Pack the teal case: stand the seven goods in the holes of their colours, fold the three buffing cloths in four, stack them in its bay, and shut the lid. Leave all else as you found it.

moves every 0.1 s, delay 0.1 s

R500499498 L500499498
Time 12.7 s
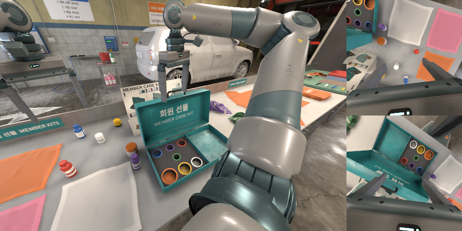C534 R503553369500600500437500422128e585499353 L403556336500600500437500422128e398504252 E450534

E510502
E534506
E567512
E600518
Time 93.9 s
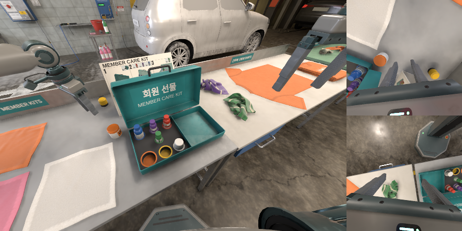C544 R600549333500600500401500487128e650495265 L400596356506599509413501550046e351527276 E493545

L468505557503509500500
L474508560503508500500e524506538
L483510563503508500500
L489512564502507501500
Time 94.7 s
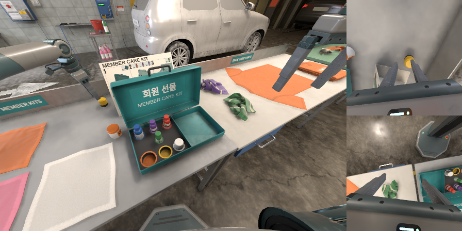C544 R600549333500600500401500487128e650495265 L386603393509599509423501564046e367533300 E493545

L501503519
L501501509
hold
L501499500501501500500
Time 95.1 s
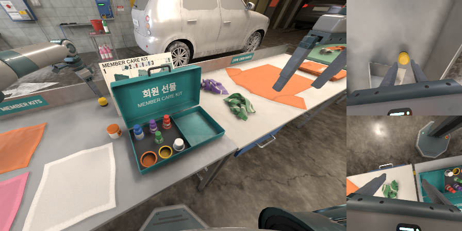C544 R600549333500600500401500487128e650495265 L385604399509599510424500565046e374536307 E493545

hold
hold
hold
L500507499500499500518
L501515499e503506504
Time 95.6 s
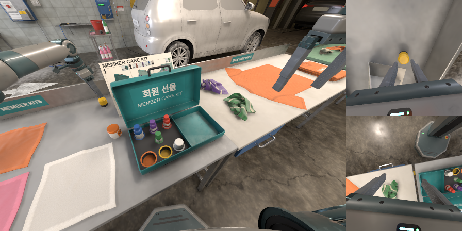C544 R600549333500600500401500487128e650495265 L386604400509599510425500566046e375536307 E493545

L501524499e502510503
L502527499
L501526499
L501521499
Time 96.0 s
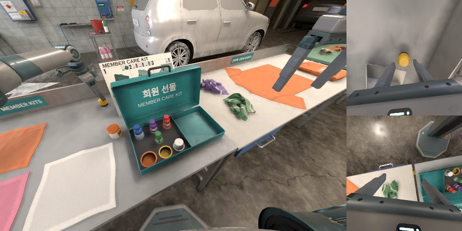C544 R600549333500600500401500487128e650495265 L386611400509599510424500565064e374539308 E493545

L500514499
hold
hold
hold
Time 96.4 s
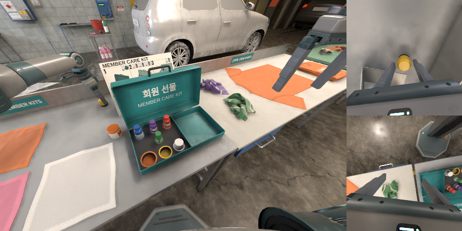C544 R600549333500600500401500487128e650495265 L386617400509599510424500565064e374542308 E493545

hold
L500499498500500500496
hold
L500499498500500500496
L500499499
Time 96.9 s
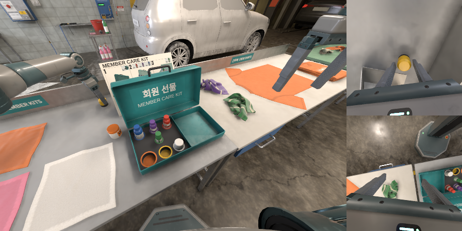C544 R600549333500600500401500487128e650495265 L386617400509599510424500565060e374542308 E493545

L500499499500500500496
hold
L500499499501501500496
hold
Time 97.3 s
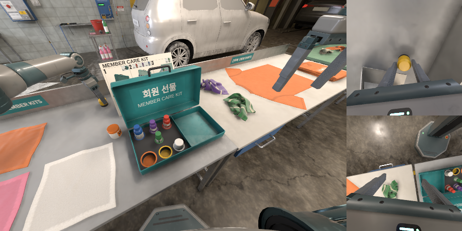C544 R600549333500600500401500487128e650495265 L386617400509599510424500565052e374542308 E493545

L500499499500500500496
hold
L500499499500500500496
hold
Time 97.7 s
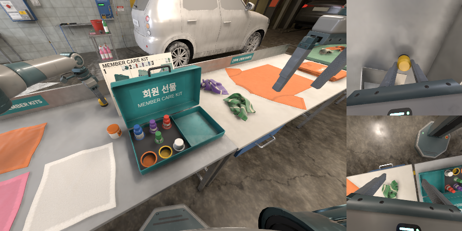C544 R600549333500600500401500487128e650495265 L386617400509599510424500565046e374542308 E493545

hold
hold
L499490497
L498480494
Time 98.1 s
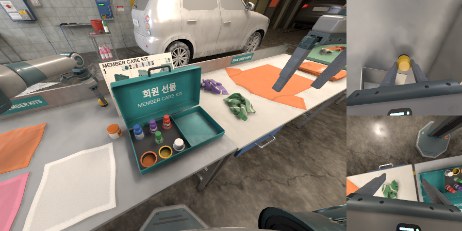C544 R600549333500600500401500487128e650495265 L386617400509599511425500566046e374542308 E493545

L497465490
L497455482500499500500e490476488
L501458467500497499500e478473474
L506466452500495499500
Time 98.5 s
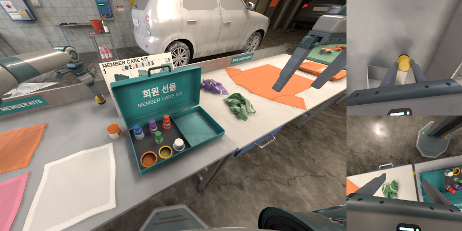C545 R600549333500600500401500487128e650495265 L385608397509599511424499565046e372537305 E493545

L510477440499494499500
L513483434499493499500
L518488434499493499500e469490457
L525492436499493499500
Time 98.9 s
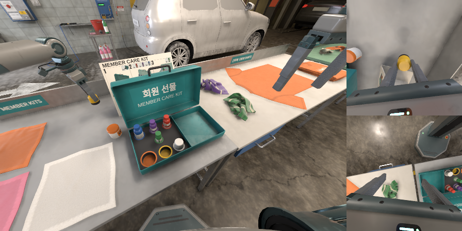C544 R600549333500600500401500487128e650495265 L388598381508599512420499561046e360530290 E493545

L533494439499493500500
L539496442499493500500
L542497444499493499500e490494480
L543498445499493499500
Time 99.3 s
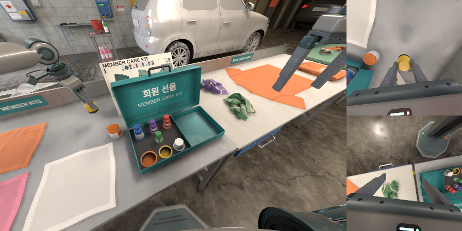C544 R600549333500600500401500487128e650495265 L400596359507599513415499553046e351527276 E493545

L543498444499493499500
L543498444499494499500
L543498444499494499500e500492495
L543498445499494499500e503487498
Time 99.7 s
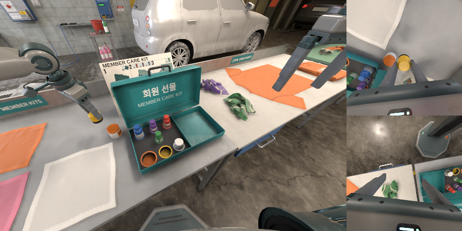C544 R600549333500600500401500487128e649495265 L414595341506599513411499546046e350525272 E493545

L544498445499493499500e506486503
L544498446499493500500
L547498449499493500500
L551499455499492499500
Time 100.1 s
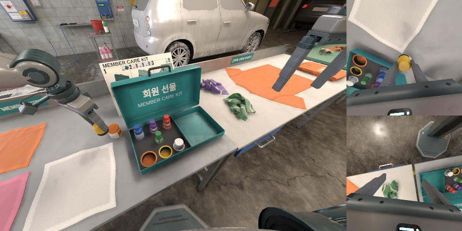C544 R600549333500600500401500487128e649495265 L428595324505599514408499539046e352520274 E493545

L557500465499491499500
L563502475499491499500e549471551
L567503482499490499500e561469557
L569503486499490499500e569470556
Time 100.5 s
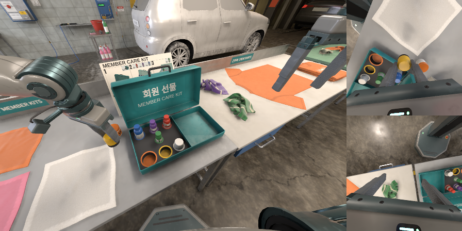C544 R600549333500600500401500487128e650495266 L444595314504599514405499531046e361514284 E493545

L569503487499490499500
L568504488500491499500
L567506494500492499500
L566508500500493499500
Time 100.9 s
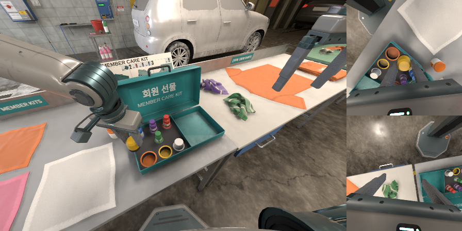C544 R600549333500600500401500487128e649495265 L469596310502599514402499519046e391502306 E493545

L561513506500495499500
L553517508500496499500e561505529
L538519507
L523518504
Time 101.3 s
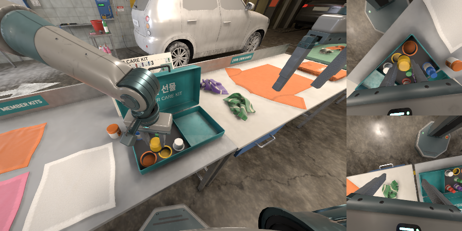C544 R600549333500600500401500487128e649495265 L487600312501599513401499513046e408502315 E493545

L511512502
L503506500
hold
hold
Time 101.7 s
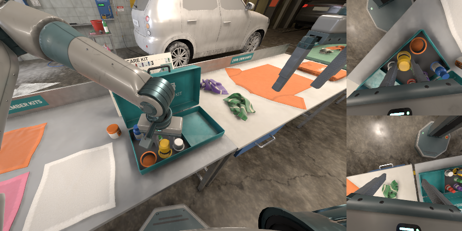C544 R600549333500600500401500487128e649495265 L493605313502599513401500512046e415505319 E493545

hold
L499506499
L499512499
L499515499
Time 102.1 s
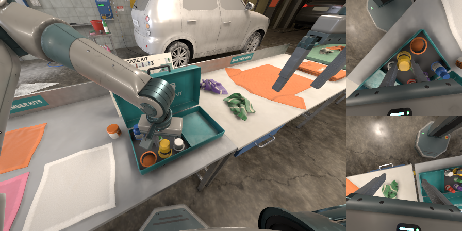C544 R600549333500600500401500487128e649495265 L493606313502599513401500512046e415505319 E493545

L499514499
L499512499
L499511498
L499510499
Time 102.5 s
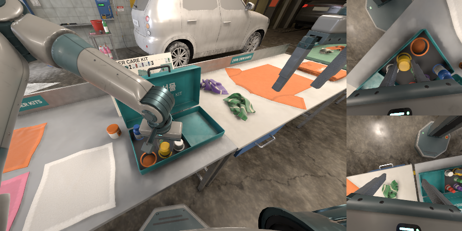C544 R600549333500600500401500487128e649495265 L493611313501599513401500512046e417509321 E493545

L499510499
L500509499
L499509499
L499506499
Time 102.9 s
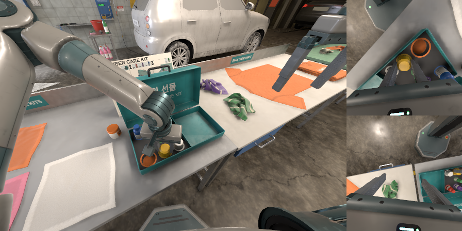C544 R600549333500600500401500487128e649495265 L493615313501599513401500512046e417511322 E493545

hold
hold
hold
L499499499500500500510
L499499499500500500507
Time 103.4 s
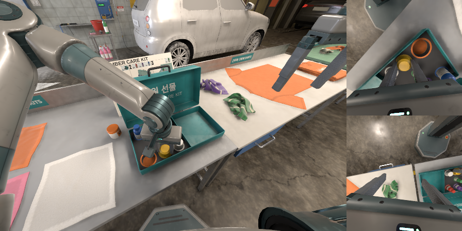C544 R600549333500600500401500487128e649495265 L493616313502599513401500512046e418513323 E493545

hold
hold
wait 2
L500491499
L500481499
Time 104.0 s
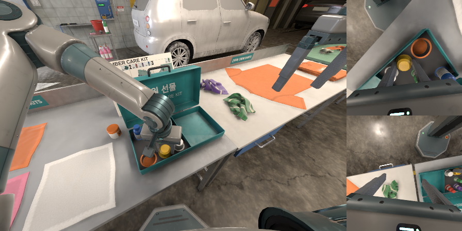C544 R600549333500600500401500487128e649495265 L493616313501599513401500512053e418513323 E493545

L499466499
L495456498500502500500
L480457498499507500500
L462465498497512501500e448488475
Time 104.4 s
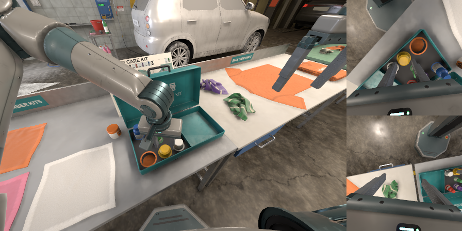C544 R600549333500600500401500487128e649495265 L492605313502599513401500513053e415507320 E493545

L445479499495517502500e433501473
L437488499494520502500e428511470
L434494499494522502500e428518468
L435496500494523502500
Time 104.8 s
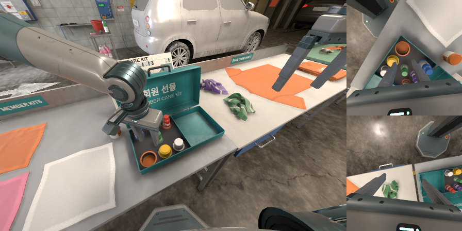C544 R600549333500600500401500487128e649495265 L473597313503600507406500535053e390506308 E493545

L440498505496523502500
L445500509497523502500
L449502513498523502500
L451503515499523502500
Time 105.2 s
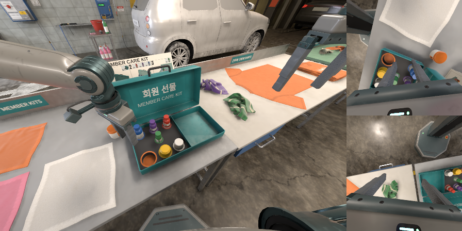C544 R600549333500600500401500487128e649495265 L456597315502600502417501555053e375512299 E493545

L452503516499523502500
L453503519499523502500e472517476
L455505526499522502500e478516481
L458507535500520502500e485515488
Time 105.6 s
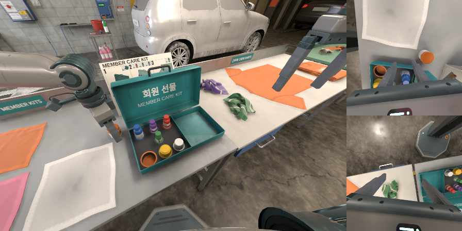C544 R600549333500600500401500487128e650495265 L441598321501600500434501575053e363520290 E493545

L465509541500516501500e492515496
L472509543501512501500
L480508536501508501500
L487506528501505501500
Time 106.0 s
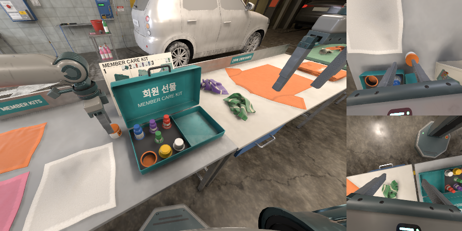C544 R600549333500600500401500487128e649495265 L428602335500600499449501586053e359525287 E493545

L493503515
L497501507
hold
hold
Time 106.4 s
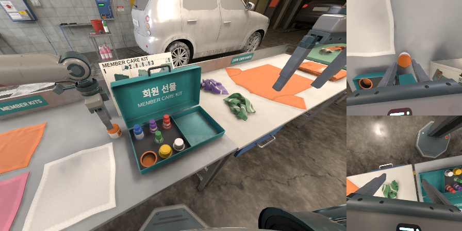C544 R600549333500600500401500487128e649495265 L427603339500600499451500587053e359526288 E493545

hold
L500506499500500500519
L500514498
L500522498
L500525498
